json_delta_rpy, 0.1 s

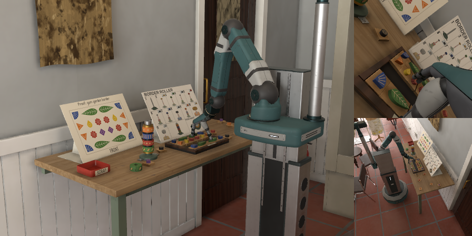R -63 -425 73, -22 -1 -98, -1 -100 1, 96, tips 15 -12 123, 24 106 124, 6 106 125. Base. Camera 1673 917 674, -73 -64 -23, -66 75 0

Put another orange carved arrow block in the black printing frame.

{"base": {"forward": -6.9, "left": 0.0, "turn_left": 0.0}}
